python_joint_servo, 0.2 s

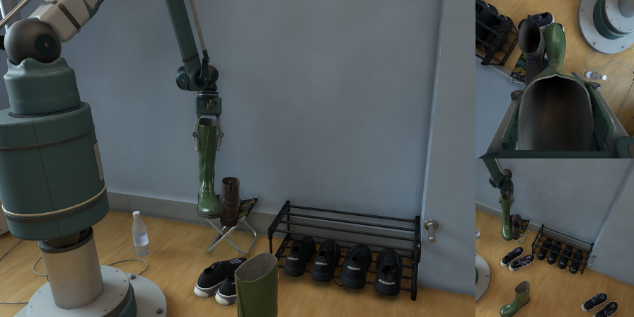R joints -32 54 165 -4 103 -46, 592 329 490, -16 -18 -97, -97 22 12, 79. Torso joints 20. Camera 133 -1258 1002, 33 88 -33, 93 -37 -6
arm.servo_j([-0.560, 0.948, 2.886, -0.066, 1.800, -0.811])
arm.gripper.move(0.079)
torso.move(0.020)

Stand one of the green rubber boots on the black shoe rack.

arm.servo_j([-0.565, 0.941, 2.890, -0.081, 1.773, -0.835])
arm.gripper.move(0.070)
